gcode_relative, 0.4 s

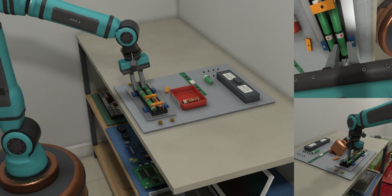R 570 -52 54, 11 2 -99, -96 -25 -11, 20. Camera 541 -1786 898, 3 89 -46, 100 -7 -7

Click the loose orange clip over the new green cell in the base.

G91 G1 X45.2 Y10.0 Z7.1 A-0.1 B2.7 C-9.2 S23.1
